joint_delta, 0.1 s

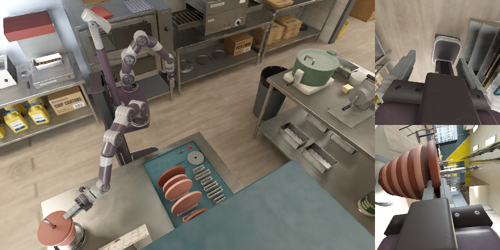R joints 126 60 31 50 33 -51 -110, -430 -699 218, -87 -48 -7, -6 -3 100, 16. L joints 0 14 16 113 0 36 0, 395 186 230, 0 0 -100, 0 -100 0, 94. Torso joints 752. Base. Camera 18 -1301 1398, 22 63 -75, 94 -33 0

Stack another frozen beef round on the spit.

R498496501504508497496515 L501500500500500500499500 B500500500
